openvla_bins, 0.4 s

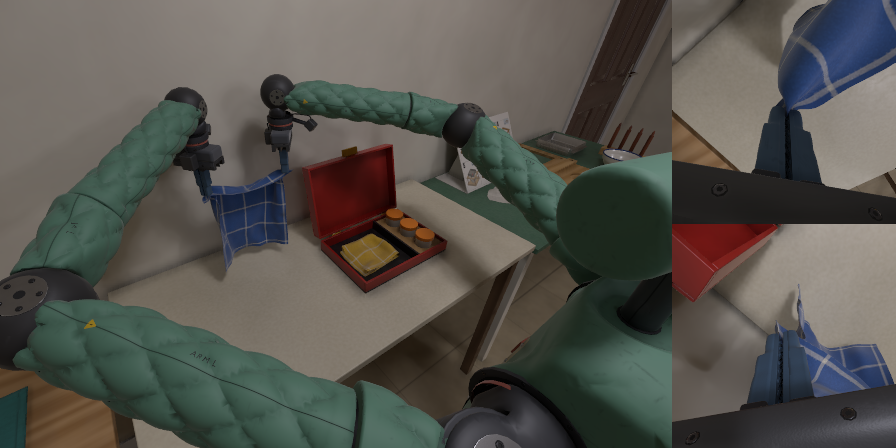R -148 -162 967, 0 81 58, 4 58 -81, 2. L -334 -86 860, -1 82 58, 97 15 -19, 2. Base. Camera 1531, 1 -81 -58

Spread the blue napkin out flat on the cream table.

148 102 131 128 168 157 0 135 100 134 128 127 127 1 128 128 128
